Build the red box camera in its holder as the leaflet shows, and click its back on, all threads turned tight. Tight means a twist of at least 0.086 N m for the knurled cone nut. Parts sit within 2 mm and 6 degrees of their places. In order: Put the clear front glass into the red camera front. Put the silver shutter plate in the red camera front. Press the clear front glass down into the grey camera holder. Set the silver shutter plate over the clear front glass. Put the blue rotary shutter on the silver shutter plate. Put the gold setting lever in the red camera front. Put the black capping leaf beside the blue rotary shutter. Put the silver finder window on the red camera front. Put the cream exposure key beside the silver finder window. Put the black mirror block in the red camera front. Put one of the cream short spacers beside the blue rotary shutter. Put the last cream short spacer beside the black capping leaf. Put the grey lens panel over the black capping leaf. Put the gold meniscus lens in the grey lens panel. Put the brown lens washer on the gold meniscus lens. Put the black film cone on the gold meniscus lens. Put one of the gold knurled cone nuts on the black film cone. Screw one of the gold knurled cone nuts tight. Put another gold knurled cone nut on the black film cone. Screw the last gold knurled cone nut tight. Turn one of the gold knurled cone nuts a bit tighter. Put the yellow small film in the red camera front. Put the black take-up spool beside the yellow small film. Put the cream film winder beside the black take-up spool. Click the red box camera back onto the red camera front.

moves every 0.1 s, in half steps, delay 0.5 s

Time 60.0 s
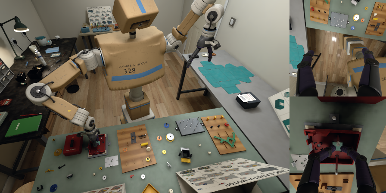C546 R418713357500600500480500598011t500488647i500515646e377608364 L573601417500600500408500461126t500575646i500426647e581537472

R501498502
hold
hold
R501500502500502500500
R501502502
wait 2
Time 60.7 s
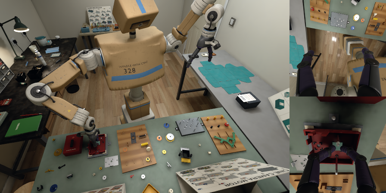C546 R418713357500600500480500598011t500487646i500514647e377608364 L573601417500600500408500461126t500575646i500426647e581537472

R503498503
R503494503
R501492502
hold
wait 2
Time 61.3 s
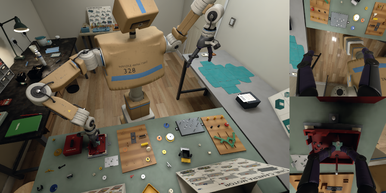C546 R418713357500600501480499598011t500487646i500514647e377608364 L573601417500600500408500461126t500575646i500426647e581537472

R501498504
R501500504
R500502503
R501504502
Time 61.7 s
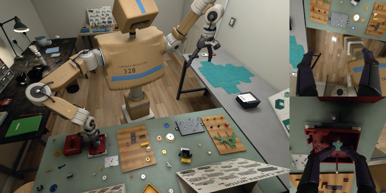C546 R419712357500600501481500598011t500486646i500514647e377608364 L573601417500600500408500461126t500575646i500426647e581537472

R501502502
hold
hold
R501498502
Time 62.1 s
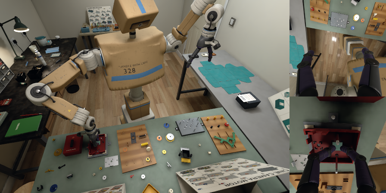C546 R419713358500600501481499598011t500486646i500514647e377608364 L573601417500600500408500461126t500575646i500426647e581537472

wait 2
Rt500504498i500494497
Rt500500499i500498498
Rt500496500i500503500
R500496503t500495500i500504500
Rt500494501i500505501
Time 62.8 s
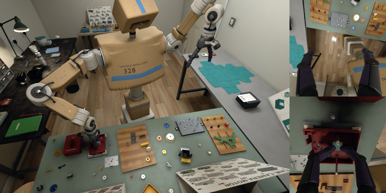C546 R419713357500600501481499598011t500486646i500514647e378608364 L573601417500600500408500461126t500575646i500426647e581537472

Rt500496500i500503500
Rt500499500
hold
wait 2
R501482502
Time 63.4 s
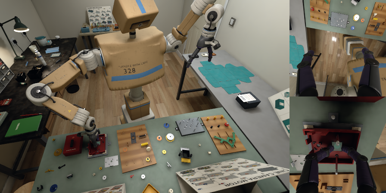C546 R419713358500600501481499598020t500481646i500518647e377608364 L573601417500600500408500461126t500575646i500426647e581537472

R501464502
R500438503
R500422503500502500500
R500424503
R500440503
R501464502
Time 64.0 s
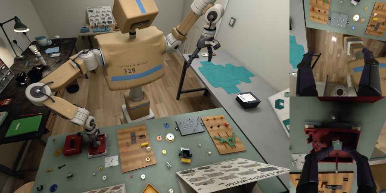C546 R419711357500600500481500598021t500481646i500518646e377608364 L573601417500600500408500461126t500575646i500426647e581537472

hold
hold
R500498503
R501498502t500494500i500506500
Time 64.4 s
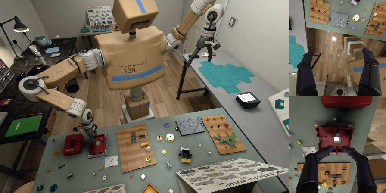C546 R419697358501600500481500598021t500481646i500518646e373602367 L573601417500600500408500461126t500575646i500426647e581537472

R514498489t500482500i500518500
R528500471t500482500i500519500e535492476
R547500451i500514500
R562502434
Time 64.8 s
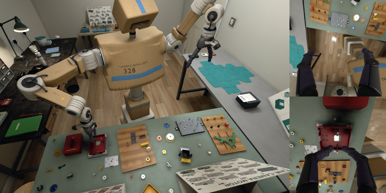C546 R419694357500600500481500598021t500481646i500518646e373600367 L573601417500600500408500461126t500575646i500426647e581537472

R571504426
R574510423
R568524428
R558538439
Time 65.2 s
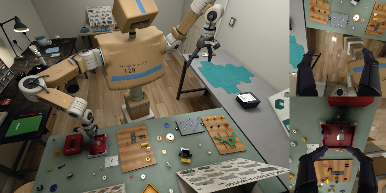C546 R422694353500600501481499598053t500464646i500534647e376599365 L573601417500600500408500461126t500575646i500426647e581537472

R543536454
R528526471
R513512487
hold
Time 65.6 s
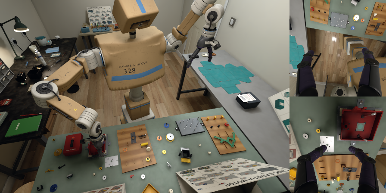C546 R437697336500600501481499598060t500462646i500538647e393600356 L573601417500600500408500461126t500575646i500426647e581536472

R498498501497500500500
hold
R500502503
R498516504
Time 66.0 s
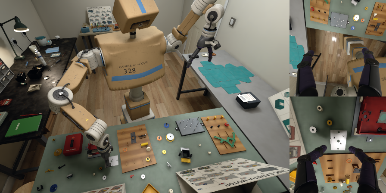C546 R446704327500600501481499598060t500462646i500538647e407605353 L573601417500600500408500461126t500575646i500426647e581536472

R498532504
R497542503
R498542504
R500532503
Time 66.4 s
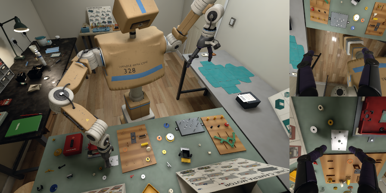C546 R446704327500600500481500598060t500462646i500538647e408605353 L573601417500600500408500461126t500575646i500426647e581537472

R500522503
R500510503
R500502503
hold
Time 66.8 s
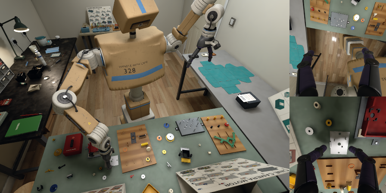C546 R445712327500600500481500598060t500462646i500538647e409609353 L573601417500600500408500461126t500575646i500426647e581537472

hold
Rt500505500i500495500
hold
Rt500505500
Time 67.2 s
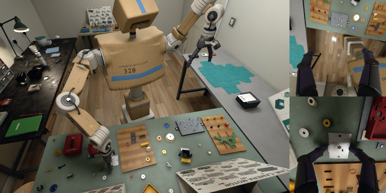C546 R446716328500600500481500598060t500462646i500538646e411613353 L573601417500600500408500461126t500575646i500426647e581536472

Rt500505500i500495500
Rt500501500i500495500
hold
Rt500499500i500495500
Ri500495500
Rt500501500i500499500
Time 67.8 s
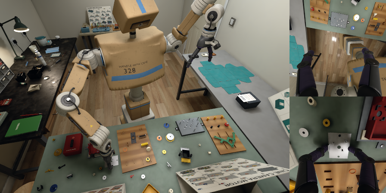C546 R446716328500600500481500598052t500467646i500536646e411613353 L573601417500600500408500461126t500575646i500426647e581537472

Rt500509498i500488498
Rt500518495i500476493
Rt500524493i500466489
Rt500522493
Rt500522494i500465488
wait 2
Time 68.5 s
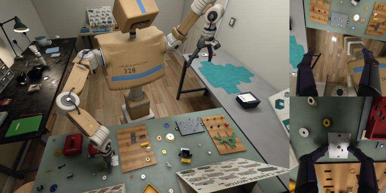C546 R446716328500600500481500598050t500467646i500533646e411613353 L573601417500600500408500461126t500575646i500426647e581537472

R498494501
R498486501
R500474503e496482498
R500464503e493476498
R500462503e496474498
R500466503
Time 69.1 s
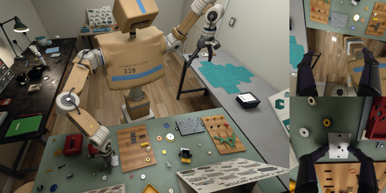C546 R446716328500600500481500598048t500469645i500534647e411613353 L573601417500600500408500461126t500575646i500426647e581537472

R498478501
hold
hold
hold
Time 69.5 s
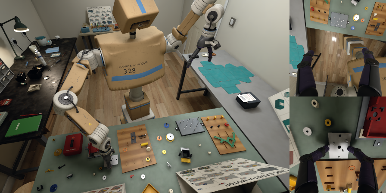C546 R446712328500600500481500598048t500469645i500534647e409610353 L573601417500600500408500461126t500575646i500426647e581537472

hold
hold
R500474503
R498450507
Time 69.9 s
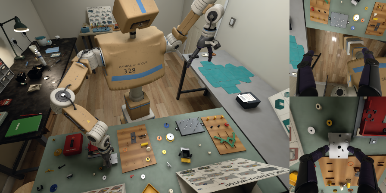C546 R446708328500600500481500598048t500469645i500534647e408607353 L573601417500600500408500461126t500575646i500426647e581536472

R479436525502500499500
R457438548503500500500
R434462570504500502500
R418486586505498503500
R415500588507498502500
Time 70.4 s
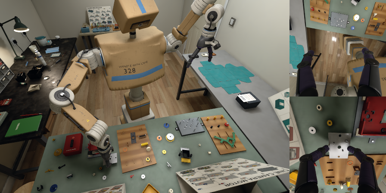C546 R445705327500600500481500598048t500469645i500534647e408606353 L573601417500600500408500461126t500575646i500426647e581537472

R419500585507500502500
R438500569e440498531
R458500547504500502500t500520494i500464486
R478498526
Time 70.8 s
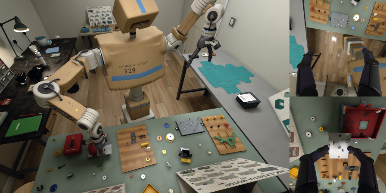C546 R435695338500600501481499598048t500469645i500534647e395599355 L573601417500600500408500461126t500575646i500426647e581536472

hold
hold
hold
R501504504498500501500
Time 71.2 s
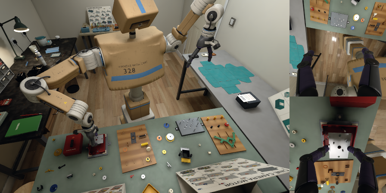C546 R421696354499600504481496598048t500470645i500534647e378600363 L573601417500600500408500461126t500575646i500426647e581537472

R499512506497500500500
R499512506497500500500
R500508503
hold
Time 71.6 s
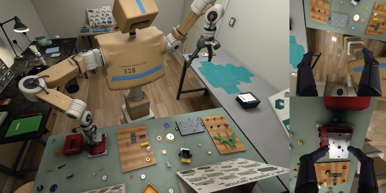C546 R419696356498600505481495598048t500469645i500534647e375599365 L573601417500600500408500461126t500575646i500426647e581537472

hold
hold
R500504503
R500510503
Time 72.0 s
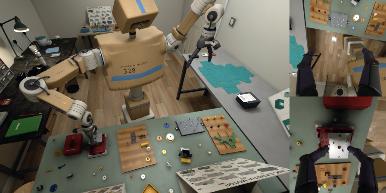C546 R419698356498600503481496598048t500469645i500534647e375601365 L573601417500600500408500461126t500575646i500426647e581537472

R500510503
R501506502
hold
hold
hold
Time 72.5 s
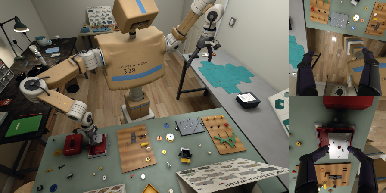C546 R419699356498600503481496598048t500469645i500534647e376601365 L573601417500600500408500461126t500575646i500426647e581537472

R500498503
R500496503
hold
R501496502
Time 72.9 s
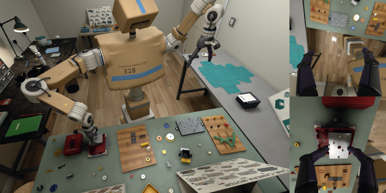C546 R419701356498600503481496598048t500470645i500534647e376602364 L573601417500600500408500461126t500575646i500426647e581537472

hold
hold
R503496503
R501496504
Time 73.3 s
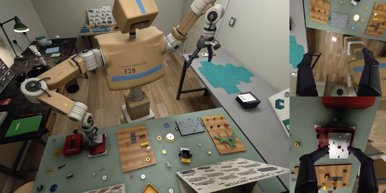C546 R419701356498600504481496598048t500470645i500534647e376602364 L573601417500600500408500461126t500575646i500426647e581537472

hold
R498498504
R497498503
R497498500
hold
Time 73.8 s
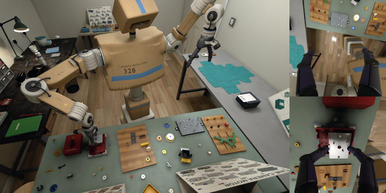C546 R419701356498600503481496598048t500470645i500534647e376602364 L573601417500600500408500461126t500575646i500426647e581537472

R503498500t500519495
R504496502
R505496503
R501498504
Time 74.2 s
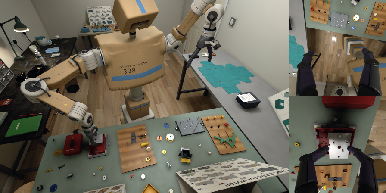C546 R418701356498600503481496598048t500470645i500534647e376602365 L573601417500600500408500461126t500575646i500426647e581537472

R498500504
hold
hold
R500498503
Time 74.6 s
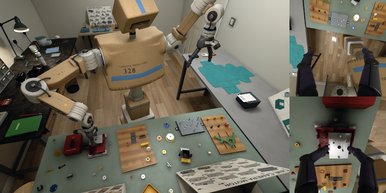C546 R419701356498600503481496598048t500469645i500534647e376602364 L573601417500600500408500461126t500575646i500426647e581537472

hold
R500500503
R500510503
R500522503
R501530502
R501532502
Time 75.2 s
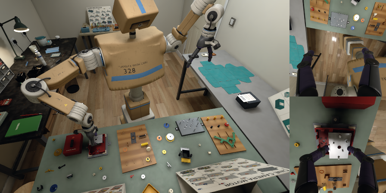C546 R419701356498600503481496598048t500469645i500534647e376602364 L573601417500600500408500461126t500575646i500426647e581537472

R501530502
R500526503
R500518503
R500508503
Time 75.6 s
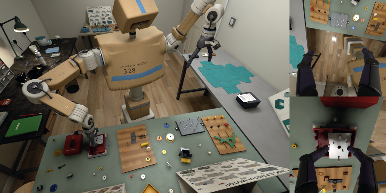C546 R418705356498600504481496598048t500469645i500534647e377604364 L573601417500600500408500461126t500575646i500426647e581537472

R500502503
hold
hold
R501498502t500510498i500480495
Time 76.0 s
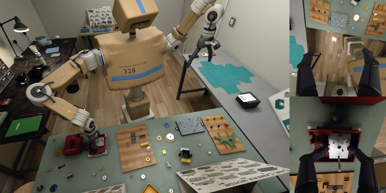C546 R418712356498600504481496598048t500469645i500534647e379607363 L573601417500600500408500461126t500575646i500426647e581537472

Rt500501500i500501500
Rt500498500i500502500
Rt500496500i500504500
Ri500504500
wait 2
Ri500504500
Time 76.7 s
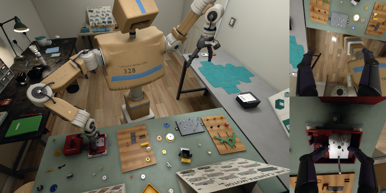C546 R419712356498600503481496598050t500468646i500535647e379608363 L573601417500600500408500461126t500575646i500426647e581537472

hold
Ri500505500
hold
Ri500505500
Ri500506500
R500490503
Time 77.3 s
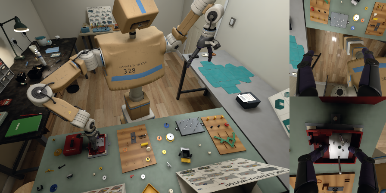C546 R419713356498600504481496598055t500465646i500536647e379608363 L573601417500600500408500461126t500575646i500426647e581537472

R500476503i500506500
R500454503
R503430503t500498500i500499500e488464505
R501422502i500496500e487460506
R500434503i500495500e491466502
R500454503t500499500
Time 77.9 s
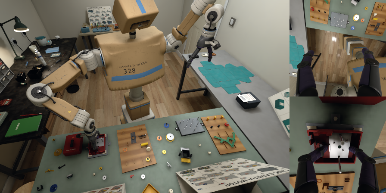C546 R418711356498600504481496598058t500465646i500540647e379608363 L573601417500600500408500461126t500575646i500426647e581537472

R501478502
hold
hold
hold
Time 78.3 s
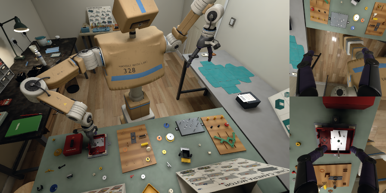C546 R418698356499600503481497598060t500463646i500540647e376602365 L573601417500600500408500461126t500575646i500426647e581536472

B500497500
B500488500
B500475500
B500463500
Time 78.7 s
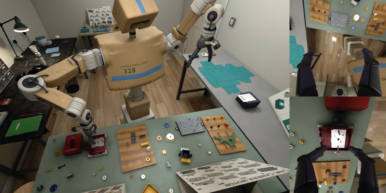C546 R419694356498600503481496598058t500463646i500538647e375599365 L573601417500600500408500461126t500575646i500426647e581537472

B499453499
B499444499
B499441499
B500442499
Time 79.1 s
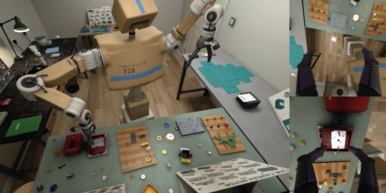C546 R416694355498600503481496598058t500463646i500537647e373599364 L571601416499600500408499461126t500575646i500426647e579537471

B500444499
B499453499
B499463499
B500474499
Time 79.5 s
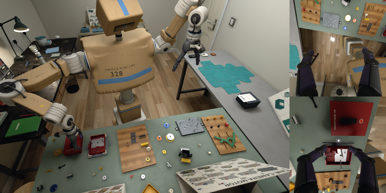C546 R396694347498600503481496598058t500463646i500537647e355599358 L550601408500600500408500461126t500575646i500426647e561536463

R504494505 B500488500
hold
hold
hold
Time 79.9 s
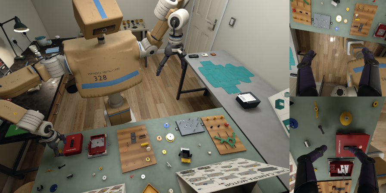C546 R375695338499600504481496598058t500463646i500537647e334599349 L530601399500600501408500461126t500575646i500426647e541537455

hold
R498500481500504500500t500504501i500495500 L496498501
R501500457499510498500t500512501i500488500 L500498503
R503500428497516500500t500512500i500488500
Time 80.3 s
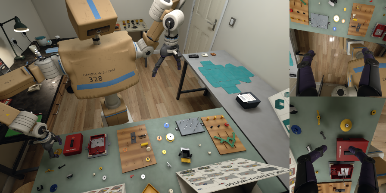C546 R372694337498600503481496598058t500463646i500537647e328599346 L527601397500600500408500461126t500575646i500426647e535537452

R502500408497522500500t500507500i500492500
R502504395496524501500t500507498i500490498
R501510388494526499500t500503500i500496500
R501524398494524499500t500508498i500489497
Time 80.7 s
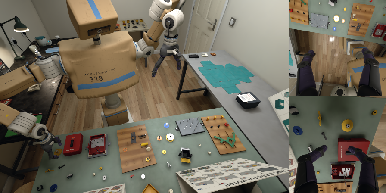C546 R371694334499600504483496599054t500465646i500535647e328599346 L526601397500600500408500461126t500575646i500426647e535537452

R502536411494522499500t500499500i500500501
R501536432494516499500t500499501
R501528457497510500500t500497501
R499514480
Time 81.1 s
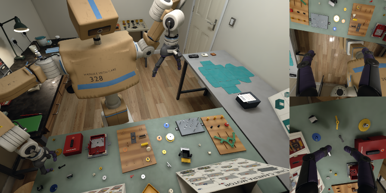C546 R372696313499600503499497600029t500477645i500523646e335599342 L526601397500600500408500461126t500575646i500426647e535537452

Ri500501500
hold
R501496502497500500500
hold
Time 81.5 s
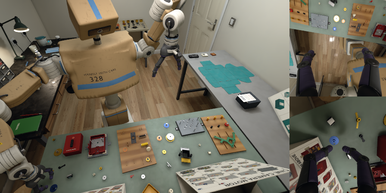C546 R372703296500600501513499599026t500478646i500521647e347604337 L526601397500600500408500461126t500575646i500426647e535537452

R501500504
R501516504500494500500
R501532502498488501500
R501540502498486501500
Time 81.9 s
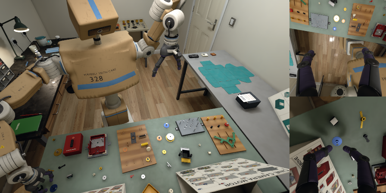C546 R372704294500600501514499599028t500477646i500522647e350606336 L526601397500600500408500461126t500575646i500426647e535537452

R501538502500490500500
R501530502
R501524504
R501510504498500501500
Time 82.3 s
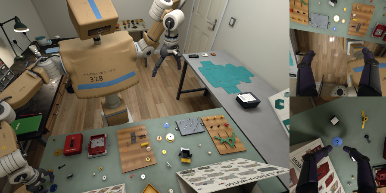C546 R372707294500600500511500599028t500477646i500522647e351607336 L526601397500600500408500461126t500575646i500426647e535537452

R500500503
hold
hold
hold
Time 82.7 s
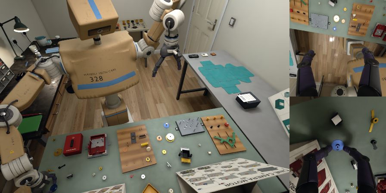C546 R372715294500600501506499600028t500477646i500522647e355613336 L526601397500600500408500461126t500575646i500426647e535537452

hold
R498498504
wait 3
Rt500505500i500495500
hold
